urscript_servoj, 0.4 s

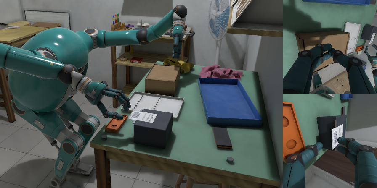R joints 86 128 -59 123 57 -23 64, 583 -449 84, 87 0 -49, 49 0 87, 34, tips 0 -26 146, 12 25 147, -12 25 147. L joints 121 42 -27 57 88 -103 136, 669 64 146, 7 -58 -81, 3 -81 59, 0, tips 0 4 145, 12 -4 146, -12 -4 146. Torso joints 241. Base. Camera 895 -1217 548, -27 86 -43, 95 30 1
servoj([1.5011, 2.2423, -1.0283, 2.1486, 0.9874, -0.4026, 1.1112]) # right
rq_move(187) # right
set_thumb([0.000, -0.026, 0.146]) # right
set_index([0.012, 0.025, 0.147]) # right
set_middle([-0.012, 0.025, 0.147]) # right
servoj([2.1036, 0.7385, -0.4734, 0.9921, 1.5325, -1.7945, 2.3782]) # left
rq_move(255) # left
set_thumb([0.000, 0.004, 0.145]) # left
set_index([0.012, -0.004, 0.146]) # left
set_middle([-0.012, -0.004, 0.146]) # left
set_torso([0.241])
set_base([0.000, 0.000, 0.0000])

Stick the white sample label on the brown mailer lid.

servoj([1.4774, 2.1295, -0.9628, 2.0649, 1.0111, -0.4658, 1.0579]) # right
rq_move(224) # right
set_thumb([0.000, -0.015, 0.146]) # right
set_index([0.012, 0.016, 0.147]) # right
set_middle([-0.012, 0.015, 0.147]) # right
servoj([2.1032, 0.7388, -0.4732, 0.9932, 1.5327, -1.7945, 2.3789]) # left
set_thumb([0.000, 0.003, 0.144]) # left
set_middle([-0.012, -0.002, 0.145]) # left
set_base([0.000, 0.000, 0.0001])
